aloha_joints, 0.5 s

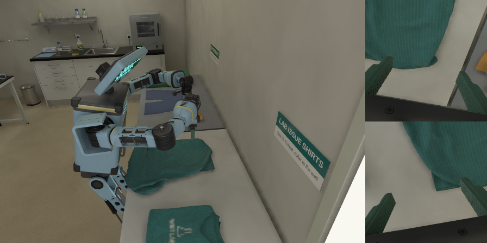R joints 107 23 -83 87 95 -101 64, 491 -98 305, -3 -2 -100, -1 100 -2, 99. L joints 112 39 -90 93 -81 96 -125, 494 203 307, -3 -1 -100, 0 100 -1, 97. Torso joints 495. Base. Camera 363 -1228 1042, 6 86 -50, 100 -9 -3
[1.955, 0.674, -1.566, 1.620, -1.416, 1.677, -2.183, 0.88, 1.869, 0.399, -1.448, 1.512, 1.653, -1.758, 1.112, 0.90, 0.495, 0.000, 0.000, 0.000]

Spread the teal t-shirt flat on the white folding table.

[1.796, 0.763, -1.635, 1.688, -1.708, 1.403, -2.199, 0.71, 1.746, 0.375, -1.565, 1.484, 1.375, -1.499, 1.102, 0.72, 0.494, 0.000, 0.000, 0.000]
